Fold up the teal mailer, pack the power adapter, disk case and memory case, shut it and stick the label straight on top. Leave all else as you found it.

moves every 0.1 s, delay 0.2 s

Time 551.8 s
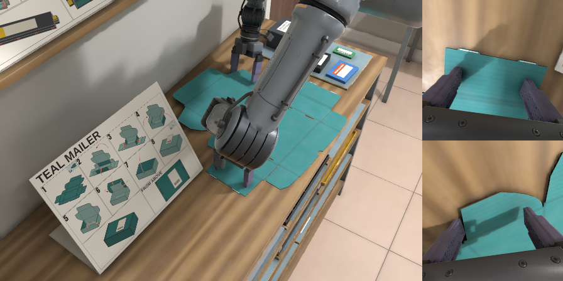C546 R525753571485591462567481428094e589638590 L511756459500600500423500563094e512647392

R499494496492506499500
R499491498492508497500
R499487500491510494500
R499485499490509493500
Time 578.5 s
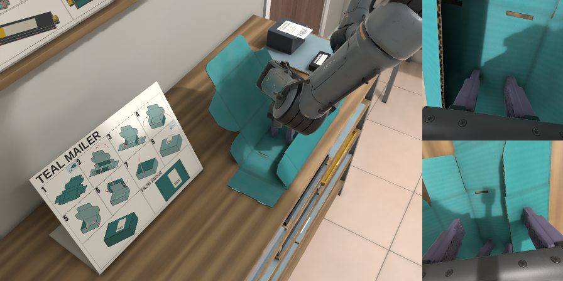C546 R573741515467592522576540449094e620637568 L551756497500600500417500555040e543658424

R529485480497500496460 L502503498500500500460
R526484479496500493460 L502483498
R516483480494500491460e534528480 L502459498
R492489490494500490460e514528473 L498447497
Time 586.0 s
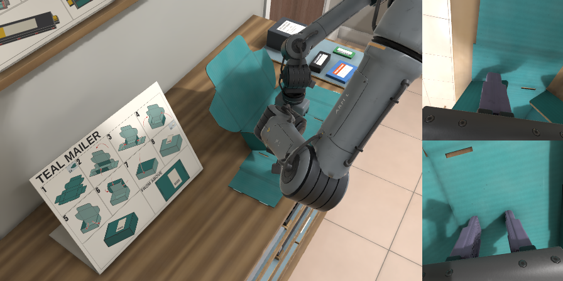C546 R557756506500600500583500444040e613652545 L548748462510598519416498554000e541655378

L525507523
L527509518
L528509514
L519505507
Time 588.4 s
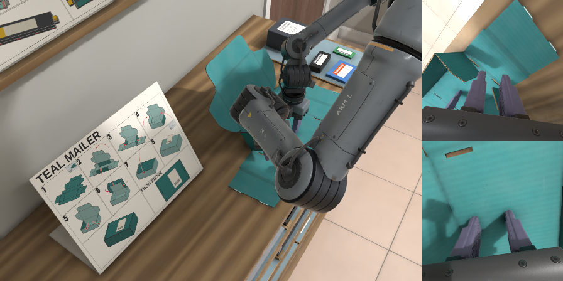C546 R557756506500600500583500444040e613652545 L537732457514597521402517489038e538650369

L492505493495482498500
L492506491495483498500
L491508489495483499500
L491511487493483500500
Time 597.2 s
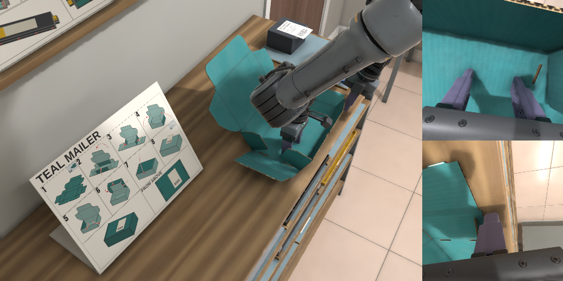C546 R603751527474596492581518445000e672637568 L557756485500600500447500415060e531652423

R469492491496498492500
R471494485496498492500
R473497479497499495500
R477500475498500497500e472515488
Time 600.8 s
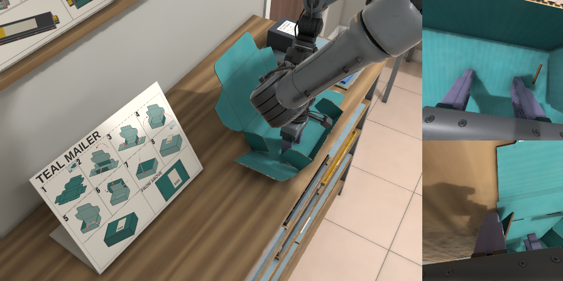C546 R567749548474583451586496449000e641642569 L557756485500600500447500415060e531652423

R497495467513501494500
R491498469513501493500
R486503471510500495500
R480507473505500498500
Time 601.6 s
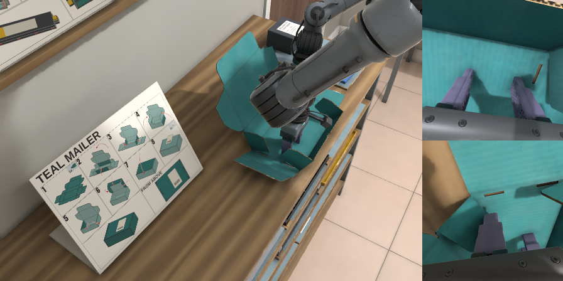C546 R558749523483595473585500447000e632649559 L557756485500600500447500415060e531652423

R508497507502500499500
R528488518504500497500
R536486530504500497500
R531489541
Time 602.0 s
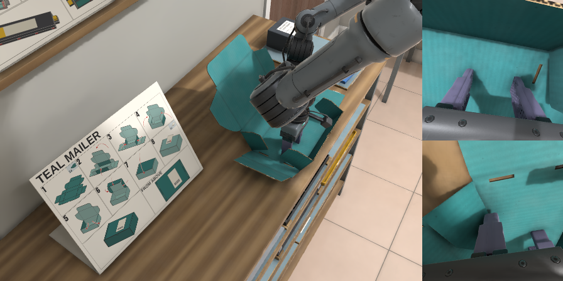C546 R557750522484596475585500447000e633648561 L557756485500600500447500415060e531652423

R522484538
R516469525
R511461506503500498540
R510463489509500494540
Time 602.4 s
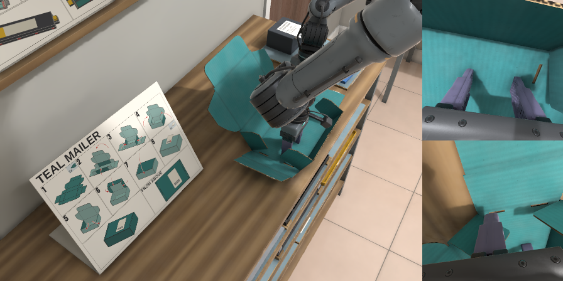C546 R569742537486597478585500447000e645641570 L557756485500600500447500415060e531652423

R510469476513500492540
R509475471515500491540e462502494
R506484478512500492540e459500494
R501493491506500496540e475499496
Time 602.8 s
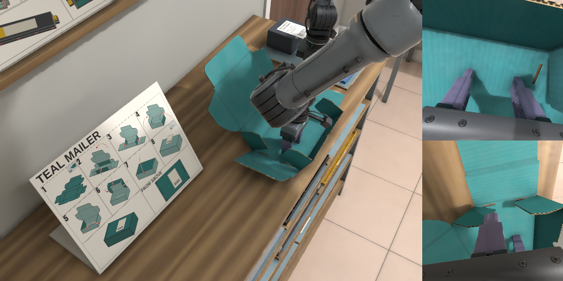C546 R574727531495599491585500447009e638639571 L557756485500600500447500415060e531651423

R501499498502500498540
R501500500501499499540
R500500500500499500534
hold
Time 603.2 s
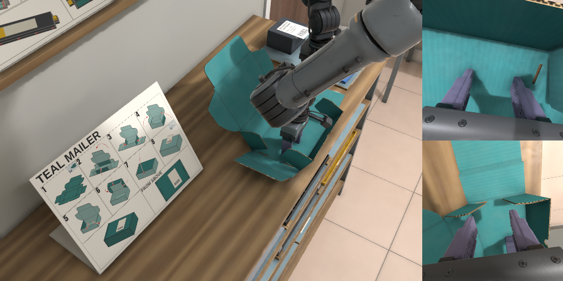C546 R575724527500600500585500447067e632639570 L557756485500600500447500415060e531651423

hold
hold
R499516501e496499500
R498530502e495501498
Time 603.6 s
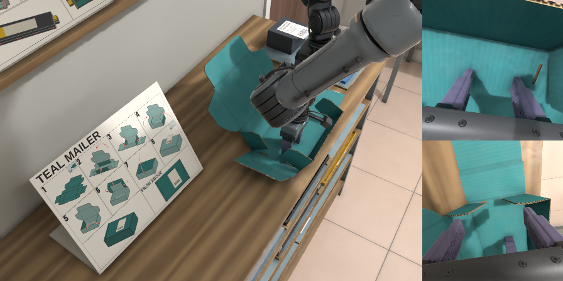C546 R575724527500600500585500447093e632639570 L557756485500600500447500415060e531651423

R498526502e498503497
R500516501
R503509499
R505507497500500500493
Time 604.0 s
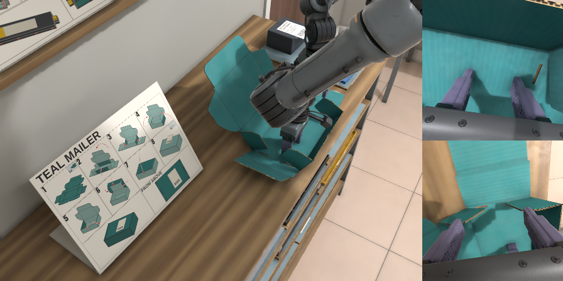C546 R574734528500600500585500447093e631640569 L557756485500600500447500415060e531651423

R506507497
R505507498499500499487
R505507498
R505506498499500498486
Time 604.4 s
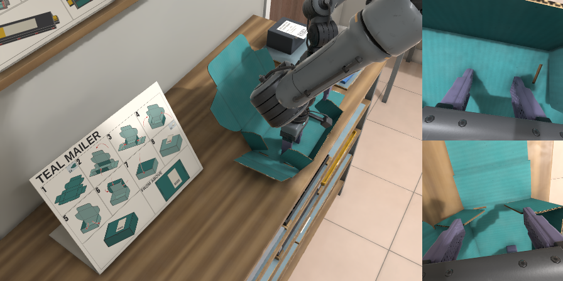C546 R575735527498600501585502447091e632640569 L557756485500600500447500415060e531651423

R505506498
R504506499500500499489
R504507499
R503506499500500499489
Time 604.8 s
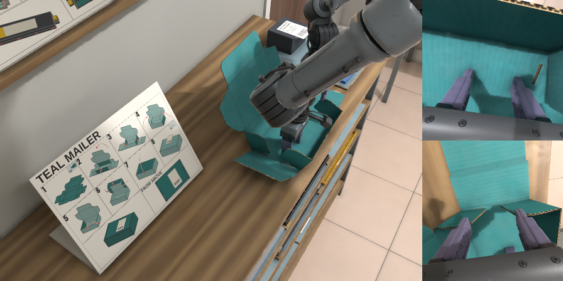C546 R576736526499600500585501447062e632641569 L557756485500600500447500415060e531652423

R503508499
R502507500499500500490
R502508500
R502507500
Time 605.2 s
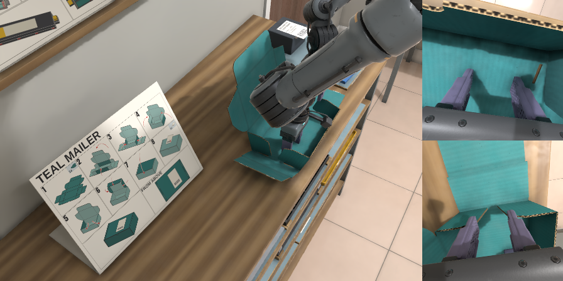C546 R576738526500600500585500447039e632641568 L557756485500600500447500415060e531652423

hold
hold
L499484500
L499462499
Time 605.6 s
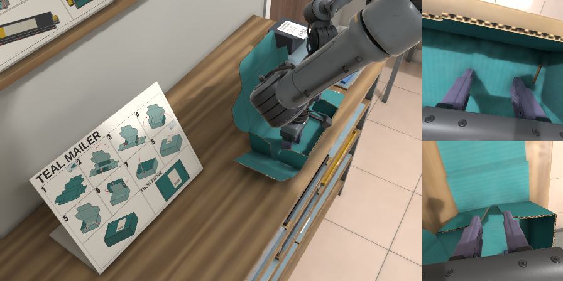C546 R576738526500600500585500447035e633641568 L557756485500600500447500415060e531651423

L499449499e485490493
L498449495e484488495
L491456486501500499500
L483465474503500498500
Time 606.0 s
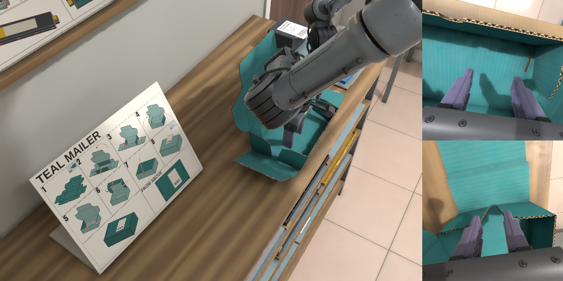C546 R576738526500600500585500447035e633641568 L557740485500600501447501415060e525648420

L477481463504500498500
L474494458504500497500
L473501455504500497500
L472502456505500497500
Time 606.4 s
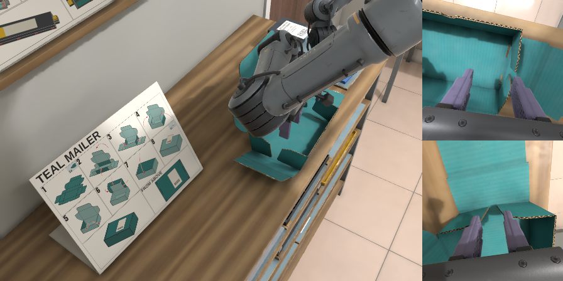C546 R577738526500600500585500447035e633641568 L549728474503600506447506415060e517642400

L472502456506500497500
L473502456505500497500e499472446
L473503456505500497500
R501506498 L473504458506500496500
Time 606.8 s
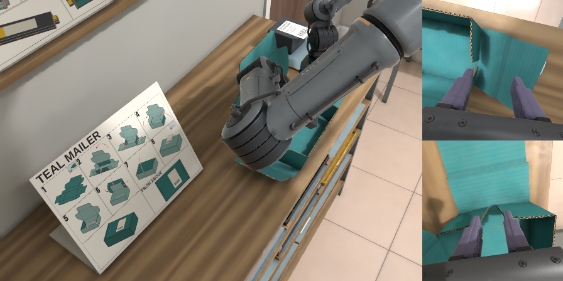C546 R577738526500600500585500447035e633641568 L536728455508599513448515416060e515632374

L474510458505500497500
L476518463504500498500
L484532474503500498500
L492541485
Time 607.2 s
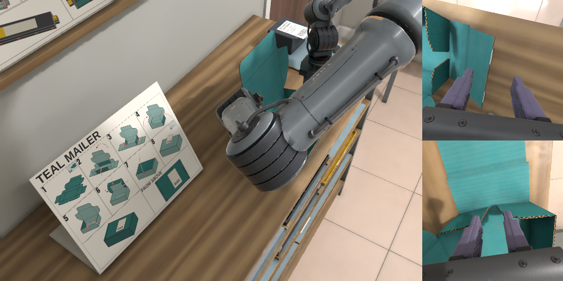C546 R577738526500600500585500447035e633641568 L524732437512597520449524418060e518623359

L498529494
hold
hold
L500500499
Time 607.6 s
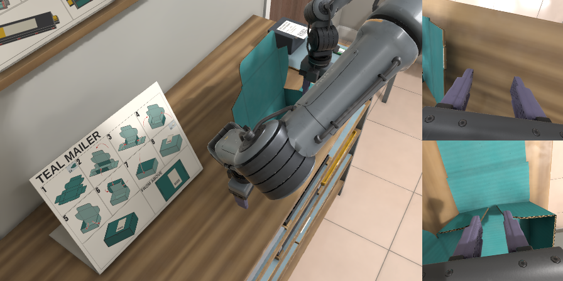C546 R576738526500600500585500447035e633641568 L521745432514596522449526418060e520627360

L501500500
L505499507
L509496514e496502507
L511486518
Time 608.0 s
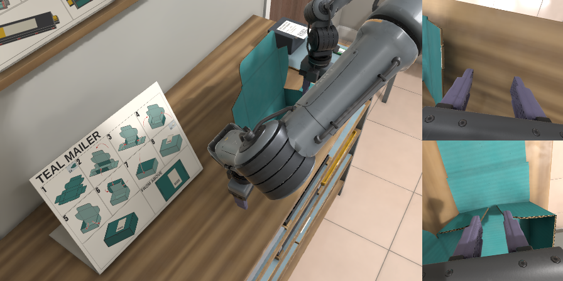C546 R576738526500600500585500447035e633641568 L521744432514597522449526418060e520628361

L511476518
L512474520
L514478522500500500510
L515483523501500499500
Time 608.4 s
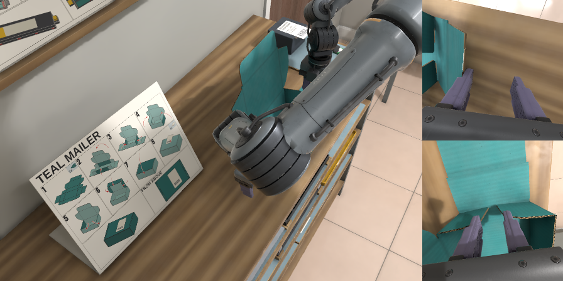C546 R576738526500600500585500447035e633641568 L526737440514597522449526418060e518627363

L514487523502500499520
L515491524502500498500
R501507498500500500489 L517495526503500498500
R501508498 L516501525504500498500
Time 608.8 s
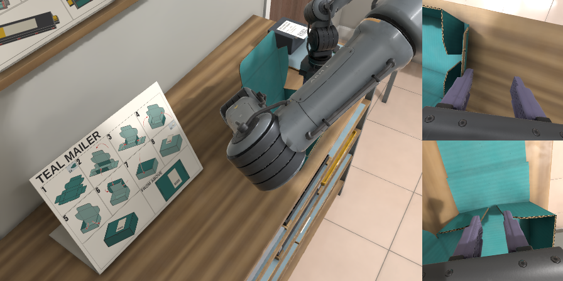C546 R576738526500600500585500447035e633641568 L532730450515596524449528419066e517630367

R501511497500500500478 L515506523504500498500
R500513496 L515509523502500498500e501513519
R500510496 L515511524
R501507498 L514515523
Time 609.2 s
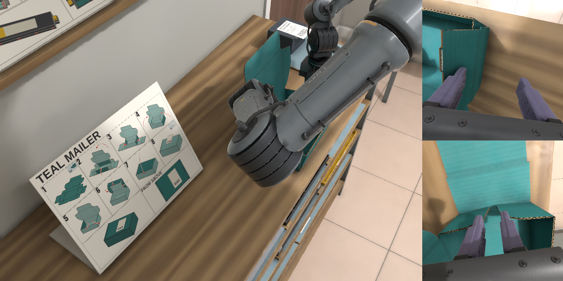C546 R576740526500600501585501447012e632642567 L539731461518594529451534420080e518635374

R501507498 L512518520
L510518516
L509518514500500500484
L506518509498500501500
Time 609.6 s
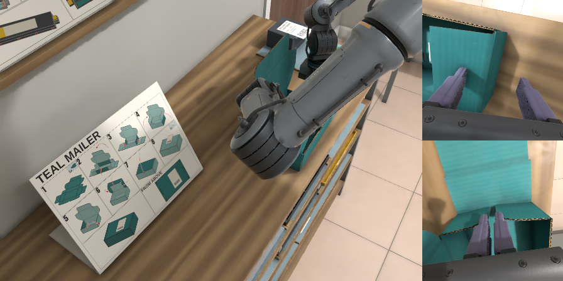C546 R576741526499600501585501448011e632642567 L545737471518594529451534420080e520642383

R502507499 L503517504496500503472
L501517499492500505500
L500517497488500507462
L498516495485500509500e503509534
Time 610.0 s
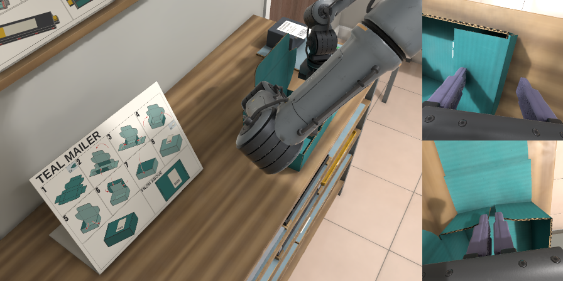C546 R576741526499600500585501448010e632642567 L547745474516595525450530419076e523647390

L497515494484500510482
L496513494483500510500
L497510493484500509500
L498506494490500506500
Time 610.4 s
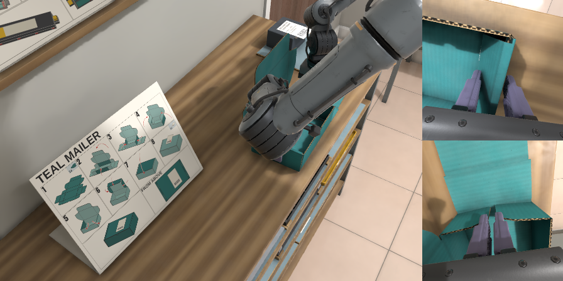C546 R576741526499600500585501448010e632643567 L547751473503600505447505415037e526651405

hold
hold
R501506499 L497502494499500500463
R501505500
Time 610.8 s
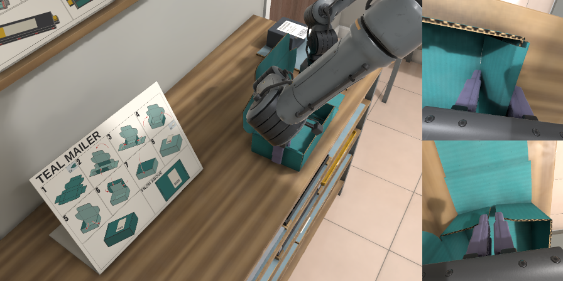C546 R576741526500600501585501448011e632643567 L547753473496600494447493415037e528652411

L498502495503500498500
L498502495507500496500
R499505498 L497501494502500499500
L497501493494500503500
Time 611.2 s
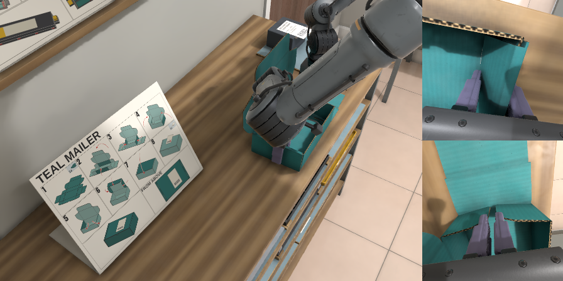C546 R576741526500600500585501448012e632642567 L547753473499600498447498415034e527651406

R501501500500500500503 L502501502500500500500
R502500501500500500503
R500501498500500500503
R501501500500500500503 L501500501
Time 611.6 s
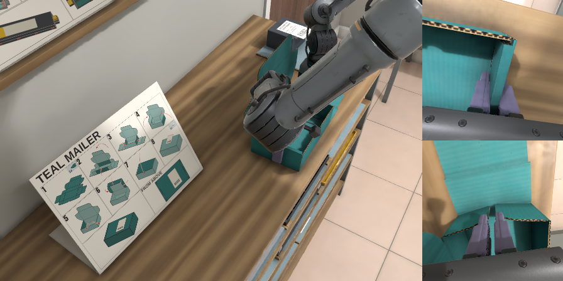C546 R576741526500600501585501448012e632642567 L546753472500600501448501415013e526651405

R501501500500500500503
R501502500500500500496
R501502500500500500497
R501504500 L501501500497500501500
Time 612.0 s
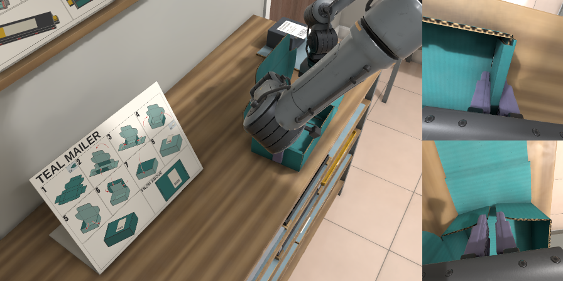C546 R576740526499600501585501448015e632642567 L546753472499600500448500415013e527651405

R501505500 L501502499494500503500
R501504500 L501502497491500504500
L500503496490500505500
L500503497491501504500
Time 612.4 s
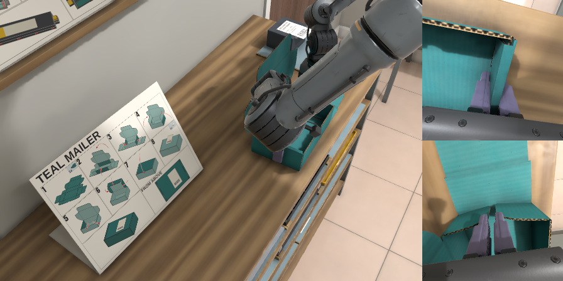C546 R576741526499600501585501448011e632642567 L546752472497600496448495415014e528652408

hold
hold
L501504498495500502530
hold
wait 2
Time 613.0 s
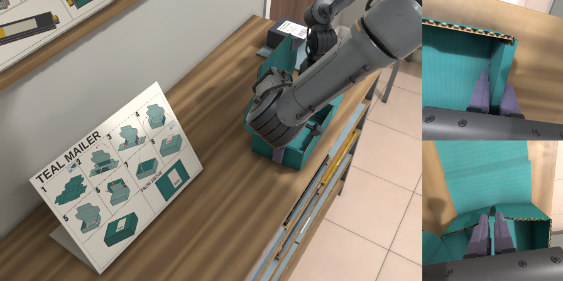C546 R576741526499600501585501448011e632642567 L546753472496600493448492415015e528652410

hold
hold
L498499499498502502540
L496495499496508503540
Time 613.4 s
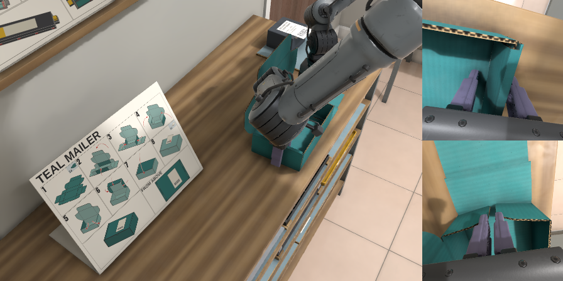C546 R576741527499600501585501448011e632642567 L546753472494599490448488415045e530653413

L494491499493514504535
L493490499492516505500
L493490499492516505500e499495521
L493490499492516505500
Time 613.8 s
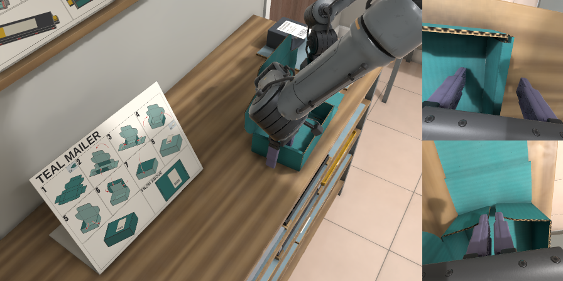C546 R576741527499600501585501448011e632642567 L544751472487598484437480425094e530652418

L493490500493516505500
L496491501493517505500
L498492501493517505500e500491524
L501493503494517505500e495482534
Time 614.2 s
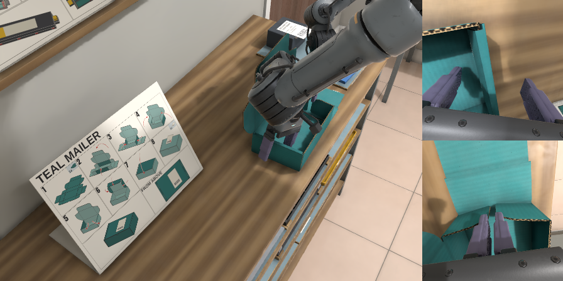C546 R576741527499600501585501448011e632642567 L541746471475594479423467446094e530650426

L501494503494516505500e495478538
L503494503494516505500e500480538
L504494503495517505500e505482534
L504495503495517505500e508485530
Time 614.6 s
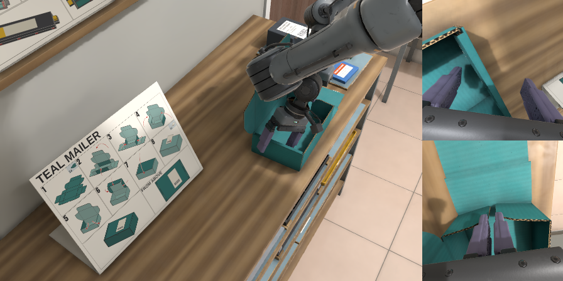C546 R576741527499600501585501448011e632642567 L542743473462590479415457470094e529642441

L504495504495517504500e510489525
L505496505495518503500e509494517
L504498505495518502500
L503499505496518501500
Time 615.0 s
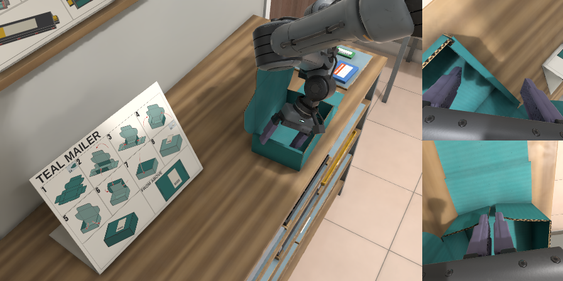C546 R576741527499600501585501448011e632642567 L543741475451586484414450497094e532637452

L503500505496518500500
L504501505496518499500
L502501504496516499500
L499501499498509499500
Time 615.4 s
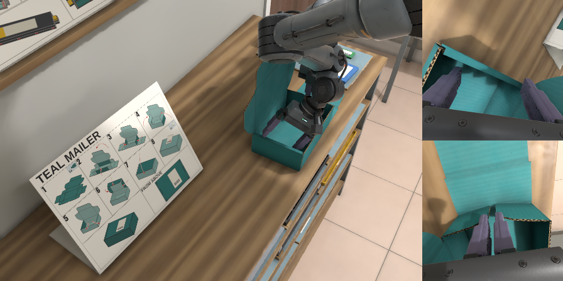C546 R576741527499600501585501448011e632642567 L545741477447584493417449524094e533636454

L497503494
L498507495500500500500
L500510498
L500514499
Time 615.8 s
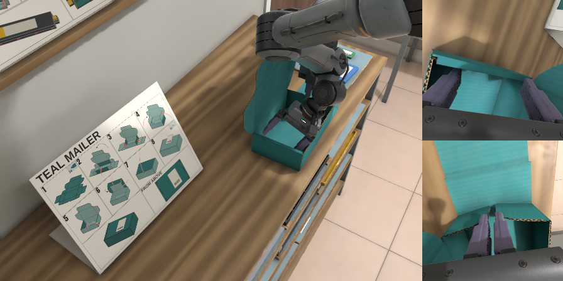C546 R576741527499600501585501448011e632642567 L545742477447585497420451535094e532635453

L499516499e504511492
L499516499e502511491
L499514498
L500508498
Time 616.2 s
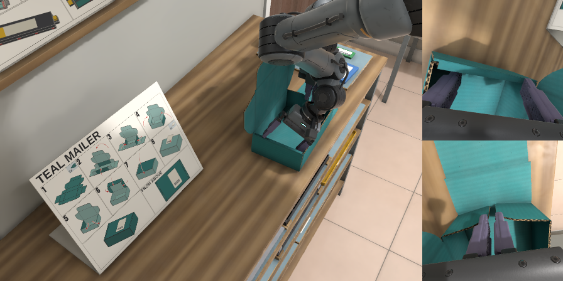C546 R576741526500600501585501448011e632642567 L545744477444583497422449535093e535638452

L500503498
L500502498
hold
hold
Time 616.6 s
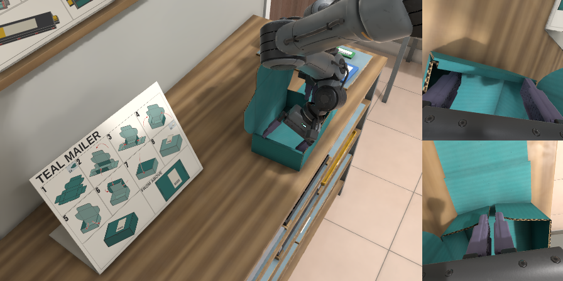C546 R576741526500600501585501448011e632643567 L544744477444583497422448535093e534639452

R502484502500504500519 L501492499499501493500
R504467504499508500500 L501483500498503488500
R504470509499512500500 L499483502499504485500
R507485513499516499540 L500489501499504483500
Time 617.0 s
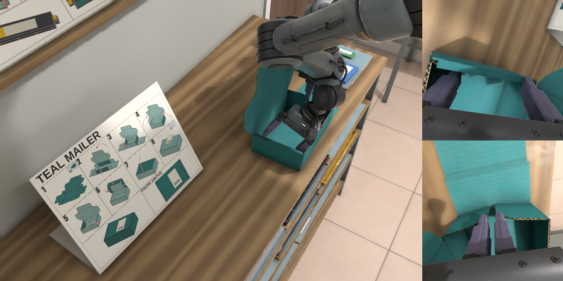C546 R577736527500600500583500444012e634641569 L545742477450586497419454536094e527634450

R510494512499519499540 L501492499498504483500
R510497512499519500540 L501493500498504483500
R509498513498519500529 L501494499498504483500e477481480
R509498513498519500500 L500495498499505483480
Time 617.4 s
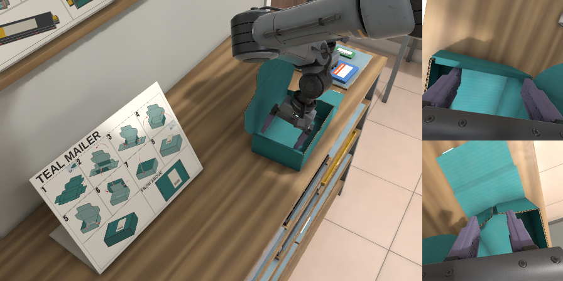C546 R580730532500600499567499426058e640638572 L545737477472596497413476542094e515626441

R509498513499519499500 L497499494501507484500
R509499513499519499500 L497504490503507485500
R508500512498519500500 L497507492503505491500
R509501513498519500500 L500508498
